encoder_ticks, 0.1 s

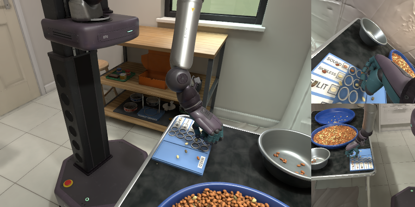R joints -28 79 -32 103 -26 -40 50, 540 22 20, 0 -1 -100, 99 12 -1, 0, tips 17 36 106, 19 54 107, 6 44 69, -10 41 61, -21 40 56. Torso joints 746. Base. Camera 713 -513 486, -50 70 -51, 81 59 1
1727,2948,1686,3218,1753,1592,2621,0,17,36,106,19,54,107,6,44,69,-10,41,61,-21,40,56,746,0,0,2048

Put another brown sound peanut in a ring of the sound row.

1739,2966,1683,3199,1706,1558,2610,0,17,38,105,19,52,107,6,43,70,-10,41,61,-21,40,56,747,0,0,2048
